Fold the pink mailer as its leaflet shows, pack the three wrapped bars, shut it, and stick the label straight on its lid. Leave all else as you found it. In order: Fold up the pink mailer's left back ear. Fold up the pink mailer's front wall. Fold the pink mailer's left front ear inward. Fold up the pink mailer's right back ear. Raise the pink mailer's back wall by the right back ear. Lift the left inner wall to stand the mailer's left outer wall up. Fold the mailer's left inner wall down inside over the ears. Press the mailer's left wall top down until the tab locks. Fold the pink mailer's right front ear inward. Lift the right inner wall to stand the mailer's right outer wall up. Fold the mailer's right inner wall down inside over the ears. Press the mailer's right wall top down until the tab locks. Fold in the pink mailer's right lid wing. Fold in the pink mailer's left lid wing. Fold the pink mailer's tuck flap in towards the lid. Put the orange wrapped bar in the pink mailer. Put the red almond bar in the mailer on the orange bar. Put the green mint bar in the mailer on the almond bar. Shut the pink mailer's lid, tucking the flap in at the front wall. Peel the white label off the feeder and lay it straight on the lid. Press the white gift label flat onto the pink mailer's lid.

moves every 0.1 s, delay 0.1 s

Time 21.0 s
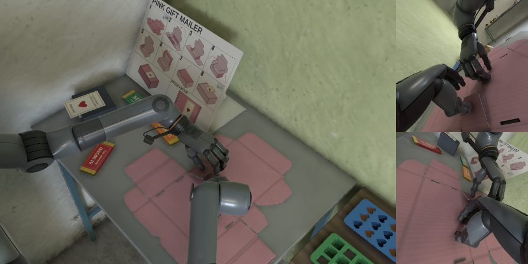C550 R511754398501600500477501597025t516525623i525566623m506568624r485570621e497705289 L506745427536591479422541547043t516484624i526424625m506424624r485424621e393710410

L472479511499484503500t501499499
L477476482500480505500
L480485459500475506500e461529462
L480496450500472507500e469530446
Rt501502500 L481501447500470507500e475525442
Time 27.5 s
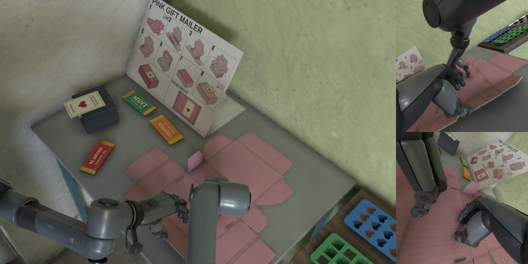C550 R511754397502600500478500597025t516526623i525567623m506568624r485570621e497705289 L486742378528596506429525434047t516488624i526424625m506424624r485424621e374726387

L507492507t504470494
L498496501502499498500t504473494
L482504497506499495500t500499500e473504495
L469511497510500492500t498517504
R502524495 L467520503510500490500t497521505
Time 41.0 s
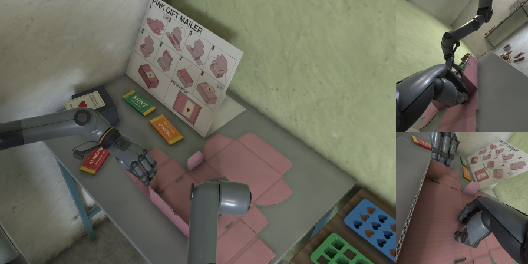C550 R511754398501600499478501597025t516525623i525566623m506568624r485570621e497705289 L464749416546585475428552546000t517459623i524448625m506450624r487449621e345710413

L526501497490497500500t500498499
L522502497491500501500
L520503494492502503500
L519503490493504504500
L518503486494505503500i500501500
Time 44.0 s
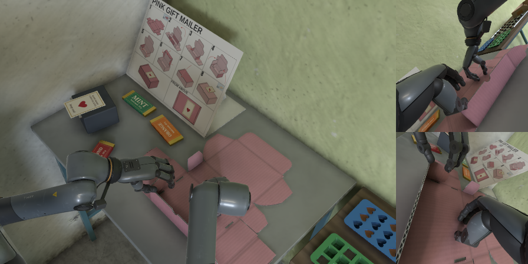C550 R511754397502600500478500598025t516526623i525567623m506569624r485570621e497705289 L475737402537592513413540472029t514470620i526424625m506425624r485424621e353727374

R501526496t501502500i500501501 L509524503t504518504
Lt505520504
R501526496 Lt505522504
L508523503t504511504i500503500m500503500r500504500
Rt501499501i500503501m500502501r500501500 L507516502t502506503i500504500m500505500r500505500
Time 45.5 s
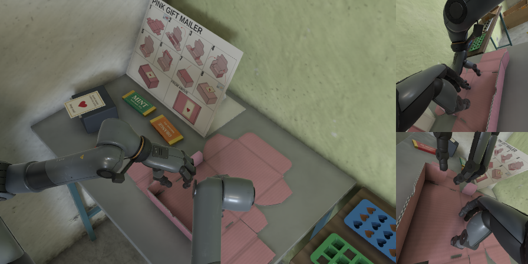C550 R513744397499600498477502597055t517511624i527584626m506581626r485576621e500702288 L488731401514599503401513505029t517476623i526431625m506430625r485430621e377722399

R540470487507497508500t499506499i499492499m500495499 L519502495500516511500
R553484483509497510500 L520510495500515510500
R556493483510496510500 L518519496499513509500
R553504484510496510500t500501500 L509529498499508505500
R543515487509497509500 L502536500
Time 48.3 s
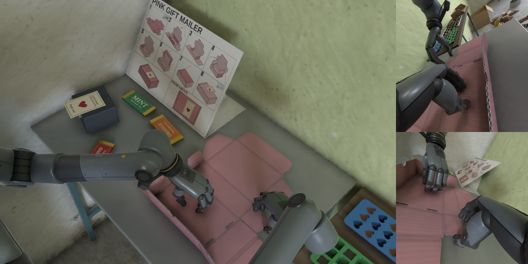C550 R544752388478596518472476593042t517517624i526576625m506576625r485576621e503697296 L496754398499600501404498529028t517476624i525432624m506431624r485430621e387718402

hold
L499506500i500498501
L499509500
L498512500
L498515500501500502500i500497501
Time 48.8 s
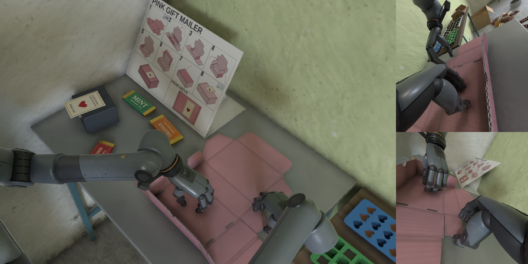C550 R544751387478596518472476593042t517517624i526576625m506576625r485576621e503697296 L496754398499600501404499529028t517477624i525432624m506431624r485430621e387718402

L498516501i500496501m500499500
L498517501t500499500
Li500495501
Li501494501
Lm500499501
R502503501 L497517501t500498500i501493502
R502505501 L497519501m500499501
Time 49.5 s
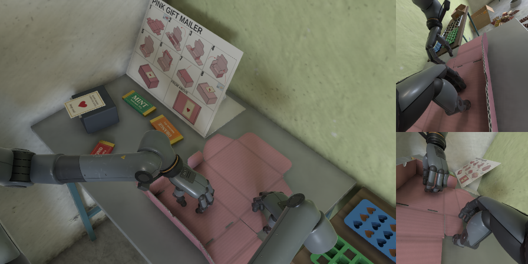C550 R544751387478596518472476593042t517517624i526576625m506576625r485576621e503697297 L496754398499600501404499529029t517477623i525433624m506430624r485430621e387718402

R502507501 L497521501i501493502
R502507502 Li501492502
R502508502 Lt499497500
R502503501 L498522501i501491502
hold
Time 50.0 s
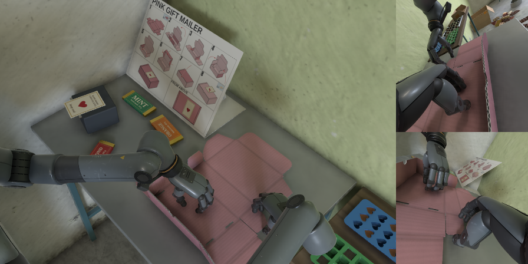C550 R543753387479596518472476593042t517518623i526576625m506576625r485576621e502698297 L496754398500600501404499529029t517477624i525433624m506430625r485430621e387718402

Li501490502
hold
Li501489502
hold
Lt499497500i501488502
R502503503
R500503505 Lt499496500
R499503506 Li501487502
R499503506
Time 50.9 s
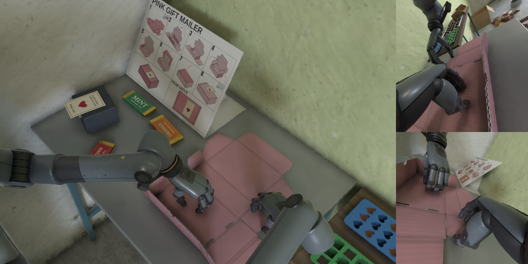C550 R543753388478596518472476593042t517518623i526576625m506576625r485576621e502698297 L496754398500600501404499529029t517476624i525432624m506430625r485430621e387718402

R499503506 Li501487502
R499503506 Li501486503
R499503506t501501500
R498504506 L498523501
R498504507 Li501484502
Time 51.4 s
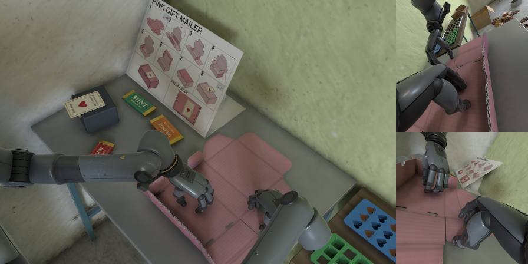C550 R541752390479596518472477593046t515514624i526576625m506576625r485576621e502698298 L496754398500600501404500529029t517477624i525433625m506430625r485430621e387718402

R497505507t503506500
R504504501500500501500t504508500
Rt505510500 Lt499496499i502483501
Rt505510500
Li502482501m500501500
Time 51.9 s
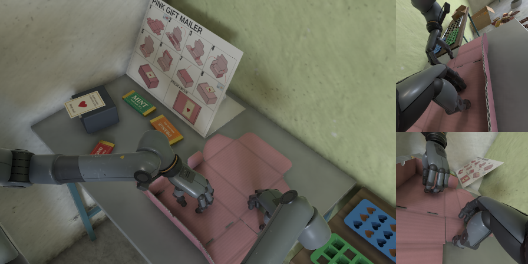C550 R541752390479596517471477593045t516515624i526576625m506576625r485576621e502698298 L496754398500600501404500529029t517476624i525432624m506429625r485430621e387718402

Rt504509500
R501504503t504509499
R500504504t504509499
R499505505t504510499 Li502483502m500502500
R498503506
R498500506 Li502482502
R498494506t505512498 Lm500502500
R497487507t506513498
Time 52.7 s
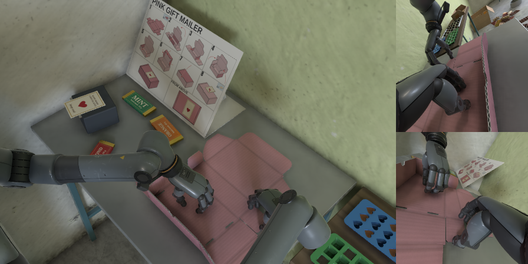C550 R541752390479596517471477593045t515514624i526576625m506576625r485576621e502698298 L496754398500600502404499529029t517476623i526431624m506430625r485430621e387718402

R495483510
R493483512t507515498 Lm500502500
R495485510t507516498 Li502481502
R502490502 Lt499496500
R508500495504501500500t506514498
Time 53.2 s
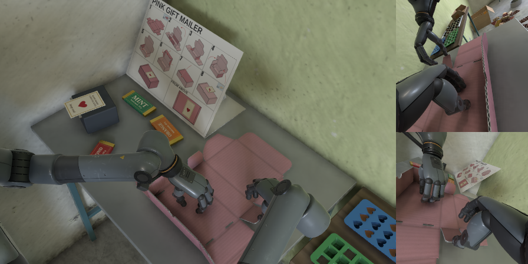C550 R539741392479596517471477593041t518519623i526576625m506576625r485576621e503697295 L496754398500600501404500529028t517476623i526431624m506432624r485430621e387718402

R512510492510502498500 Lm500499500
R513516491514503496500t497494501
R513518490515504495500t495489502 L500523500t499498500
R510519492511503496500t495489502
R507521496505502499500 Lt499499500
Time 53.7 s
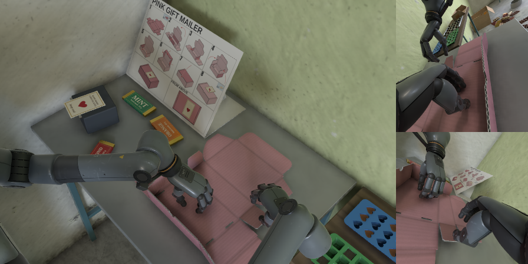C550 R543746388487592537473461588038t518522623i526576625m506576625r485576621e498704287 L496754398500600501404500529028t517475624i526430625m506431624r485430621e387718402

R500518506
R489510518
R485499522500499500500
R488489518500498500500 Lt499499500i502482502
R491485515500496500500
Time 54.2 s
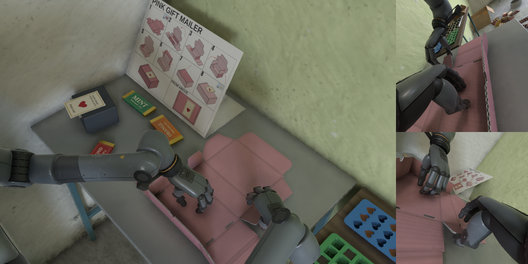C550 R538749393488591539473459587042t517517624i526576625m506576625r485576621e496706289 L496754398500600501404500529028t517475624i526430624m506431624r485430621e387718402

R489486516500493501500 L499523500
R487491518500492501500
R486496519500492501500 Lt499499500
R486502518500492500500
R487506517499493500500t501502499
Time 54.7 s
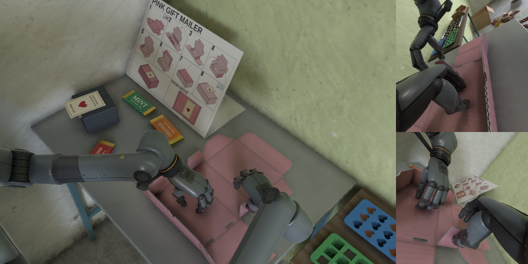C550 R530742401483591538462458583043t516516624i526576625m506576625r485576621e497704296 L496754398500600501404500529028t517476624i526431625m506431624r485430621e387718402

R490510515499495501500
R493512514500498501500t501503499 Lt499500500
R495514510
R498512507
R500511505t500501500e500499502 Li502481502
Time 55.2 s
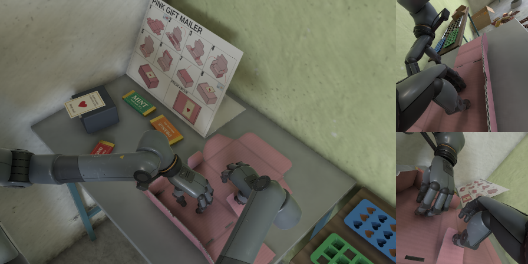C550 R524746407480591536457459580041t517518623i526576625m506576625r485576621e496704301 L496754398500600501404500529028t517476624i526431625m506431624r485430621e387718402

R501509505t500501501
R502507503
Rt500500501
hold
R503504502t500499500
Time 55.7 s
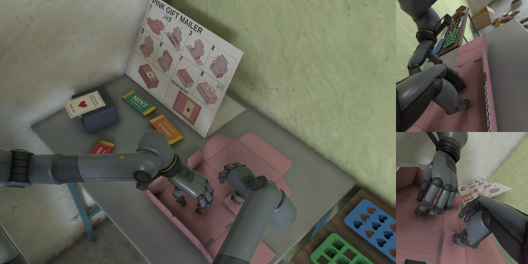C550 R523748408480591536457459580040t517519624i526576625m506576625r485576621e496704302 L496754398501600501404500529028t517476624i526431625m506431624r485430621e387718402

hold
R507499498t500505500i500495500m500495500r500495500 Lt499501500
R513490491 Li502480502
R521487483500503500500m500495500r500495500
R528491476500508501500t500500499i500499500m500499500r500496500
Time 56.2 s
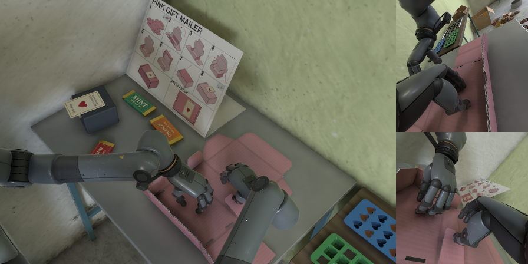C550 R525745406481591537458459581032t517523624i526572625m506572625r485572621e497703298 L496754398501600501404501529028t517476623i526431625m506431624r485430621e387718402

R527498477497507499500t500506498i500497499m500498499
R518503485493500496500t501513497i499493499m500496499
R509505494490494495500t500500501i500499500m500498500 Li502479501
R504505500488491494500t500500501i500499500m500499500
R502505501488490494500t499494502i500502501
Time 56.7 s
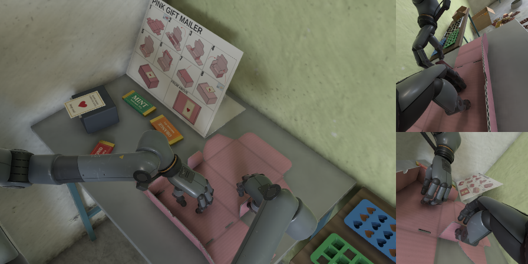C550 R534744396487595527457470585022t517530623i525568624m506568624r485569621e501699296 L496754398501600501404501529028t517476623i525431625m506431624r485430621e387718402

R502505500489490494500 Li502479501
R502505500489490494500
R502504501489490494500
R502504501490492495500t500499500
R502504501493494496500
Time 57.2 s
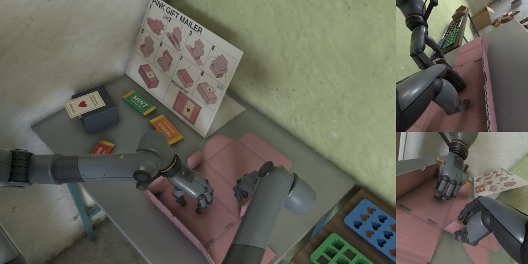C550 R533745395496600508440491580026t517526624i526569625m506568624r485569621e504694302 L496754398500600501404500529028t517476623i526431624m506431624r485430621e387718402

R502503501496496498500
R503503501498499500500
hold
hold
Lt499502501
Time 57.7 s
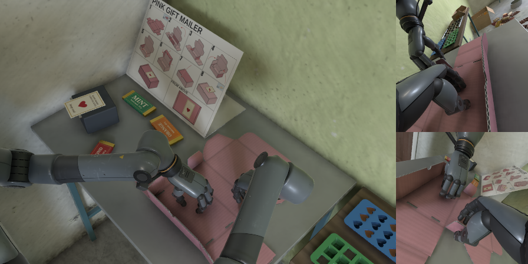C550 R533745395499600501436499577027t517525624i526569625m506568624r485569621e504692305 L496754398500600501404500529028t517475623i526430624m506431624r485430621e387718402

hold
hold
R505505502
R506506502
R505506503
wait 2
R504503501 Lt498503501i502479502
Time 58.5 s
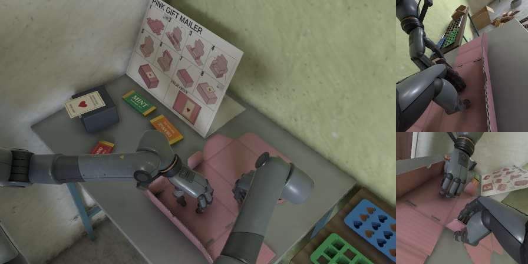C550 R534746395499600501436499577027t517525624i526569625m506568624r485569621e504692306 L496754398500600501404500529028t517475624i526431625m506431624r485430621e387718402

hold
Rt500506500i499494500m500496501r500495500
hold
Rt500506500i499494500m500496501r500495500
Rt500505500i499494500m500494500r500494500 Lt498504500
Rt500505500i499494500m500494500r500495500 Li502478501
Rt500505500i499494500m500494500r501494500
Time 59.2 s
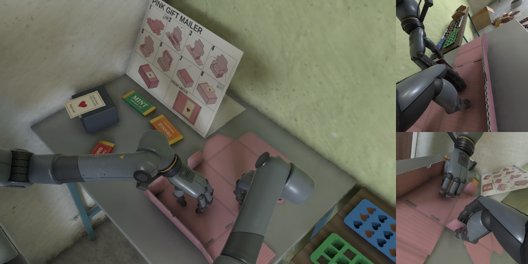C550 R534746395499600501436499577015t517532624i525562625m506564625r486563621e504692306 L496754398500600501404500529028t517475624i526431625m506431624r485430621e387718402

Rt500505500i499493500m500494500r501494500
Rt500505500i499494500m500494500r501494500
Rt500506499i500495499m500494499r501494500
Ri500496498m500498498r501494500
Rt502515494i499491496m500497497r500497499
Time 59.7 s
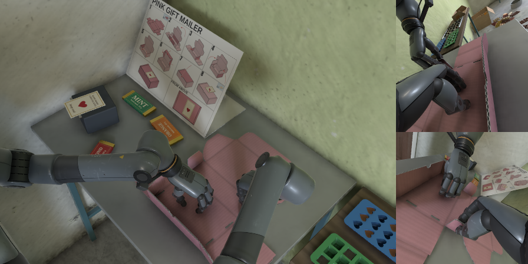C550 R534746395499600501436499577000t517537624i524553625m506554625r487554622e504692306 L496754398501600501404500529028t517476624i526431625m506431624r485430621e387718402

Rt503525489i499487495m500494497r500495498
Rt504528487i499486494m500494497r501494497 Li502477500
Ri499485494
Rm500494497
Li502480501
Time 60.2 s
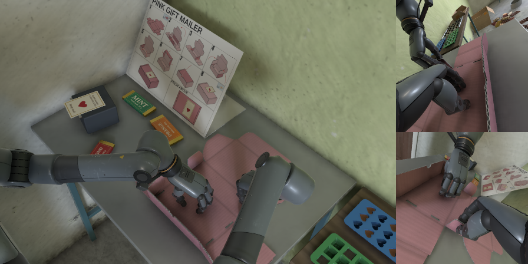C550 R534746395499600501436499577000t516539623i524552625m506554624r487554622e504692306 L496754398500600501404500529030t516476623i526427624m506431624r485430621e387718402

Lt500499500i501494501
R501501500500500500500 Lt501494499i500502500m500502500
R497498497500500498500 Lt501490498i500505499m500503499
R493497493501500497500 Lt501488498i500506500
R490497490502500497500
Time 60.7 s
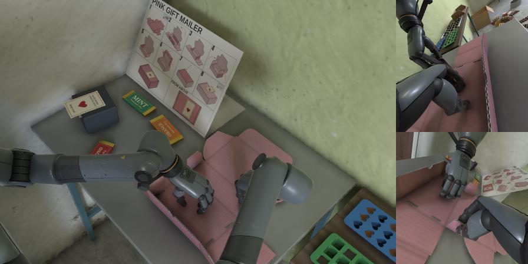C550 R532745394503600502435500576000t516538624i524552625m506553624r487553622e504694301 L496754398499600501404499529030t516477623i526429624m506433624r485430621e387718402

R488499488502500497500 L497522502
R485502486502500497500
R484505486503500497500t507527487m500495498 Lt502491498i500502500m500499500
R484510485503501497500e494508469 Lt502495499i500501500
R485514486502500497500 Lt501498500i500500501m500498501
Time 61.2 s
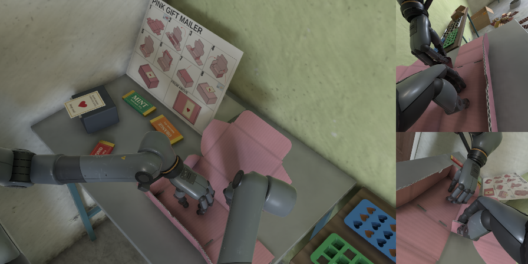C550 R526744388511599510436500577000t513539623i524552625m506553623r487553622e502698287 L497754397500600501404500529024t516473622i526431624m506433623r485430621e387718402

R486518487502500497500 Lt501499501i500500501
R489520489502500498500t509527488i499485493m500496499r500494497 L497523504
R492521491501500499500 Lt501500500
R496520494500501500500 Lt501501500i500499500
R498517496500501500500 Lt501502500m500499500
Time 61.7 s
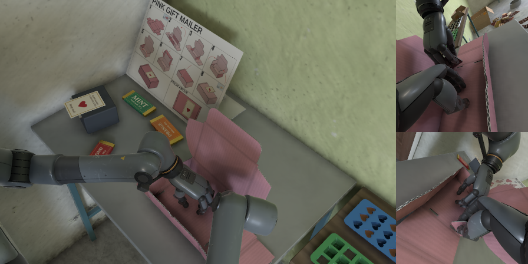C550 R520749383517597515435500576000t515540623i524553625m506554624r487554621e499701277 L497754397500600501404500529024t516473623i526431624m506432624r485430621e387718401

R500514497
Lt501499501i500500501
L496524504t502495500i500502501m500501500
Rt508526489i499483492m500495498r500495498 Lt502492499i500504500
Lt502493499
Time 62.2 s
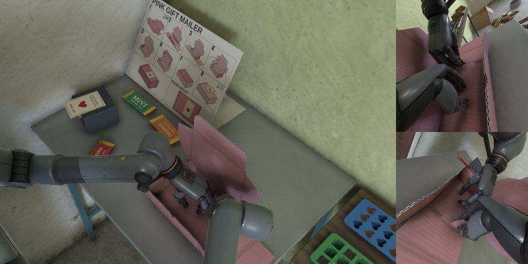C550 R519750382518597516435500576000t516540623i524553625m506554624r487553621e498702276 L497754397500600501404500529024t516472622i526430624m506433624r485430621e387718401

R503511500 L497524504t502496499i500503500
R503513500 Lt501497500i500502500m500499500
R503513500 Lt501499500
R503513500 Li500501501
R504512500
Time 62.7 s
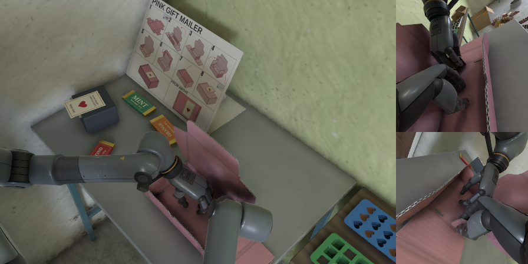C550 R519751382518597516435500576000t518540623i524553625m506554624r487553621e498702276 L496754397500600501404500529024t516472622i526430623m506432624r485430621e387718401

Lt502497500i500502500
hold
hold
R504512500 L498512504t501498500
R504514500 L498498505t501503501i500499501m500497501r500497500
R504514500t503525488i499483492m500493496r500497499 L500475505t500510501i500497501m500493501r500495500
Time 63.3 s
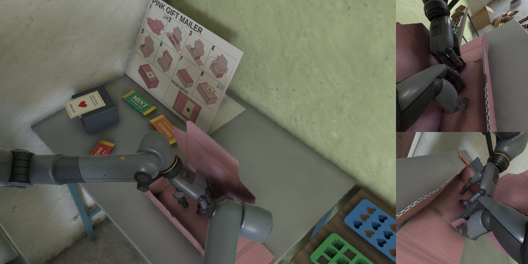C550 R519752382518597516435499576000t518540623i524553625m506554624r487553621e497703276 L496754398498600501404498529024t517471622i526429624m506431624r485430621e387718402

L501454505t500512501i500495501m500493501r499494500
R503513499 L492453513500504500500m500495500
L481465525498508500500
L471478536497512498500
R503514499 L464488542497514497500
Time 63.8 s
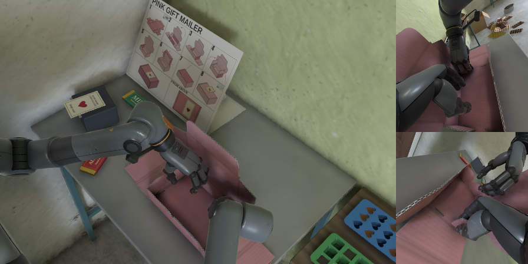C550 R519752382517597516435499576000t517540623i524553625m506554624r487554621e497703276 L490734405499600500407499536041t517482623i526425625m506424625r485424621e386714408

L462492544496515496500e470495516
L463494545495516497500e475493514
L466499549492516497500e483490515
L470505552488516498500
L476515552486515498500
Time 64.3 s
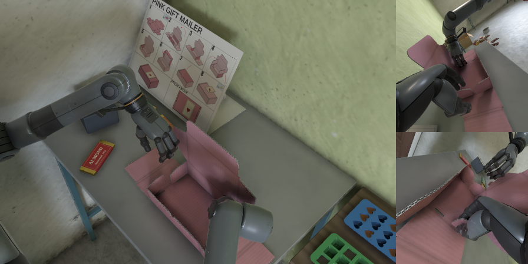C550 R519752382518597516436499576000t517540623i524553625m506554624r487554621e497703276 L468730431505599487423512562041t517482623i526425625m506424624r485424621e372709419

L481526547486513498500
L488541530490508499500
L495549513
L500538504499501501500
L502518502
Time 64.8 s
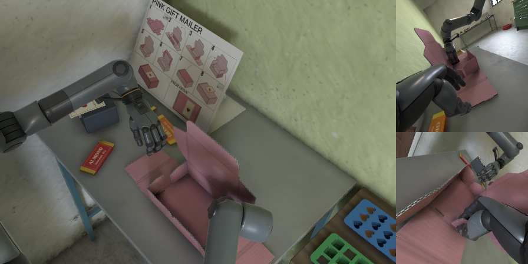C550 R519752382518597516436499576000t517540623i524553625m506554624r487554621e497703276 L461748443505596472432524569041t517482623i526425625m506424624r485424621e377706421

L503506501
hold
hold
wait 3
L503503502
L504503502
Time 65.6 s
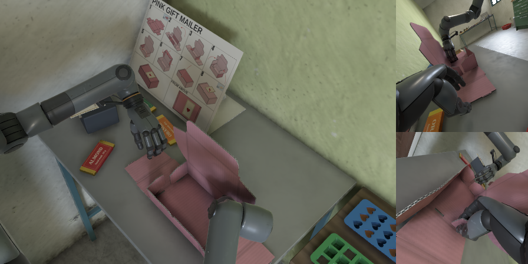C550 R519752382518597516436499576000t517540623i524553625m506554624r487554621e497703276 L461750443505596472432524569041t517482623i526425625m506424624r485424621e378706421

L504503502
hold
hold
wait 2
L502505501
L502507501
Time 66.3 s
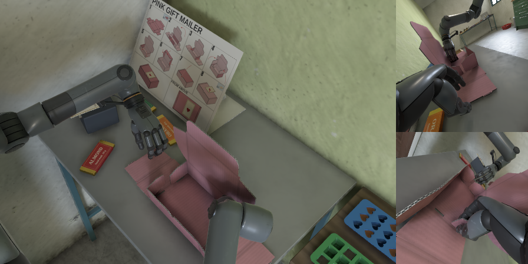C550 R519752382518597516436499576000t517540623i524553625m506554624r487554621e497703276 L462750444505596472432524569041t517482623i526425625m506424624r485424621e379706421

L502507501
L503507501
L503507501
L502507501
L502507501
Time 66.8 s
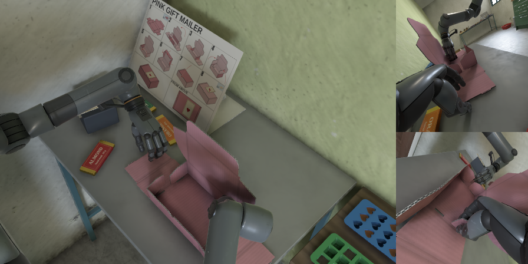C550 R519752382518597516436499576000t517540623i524553625m506554624r487554621e497703276 L462753444505596472432524569041t517482623i526425625m506424624r485424621e379706421

L502501501
Lt500501501
hold
hold
hold
hold
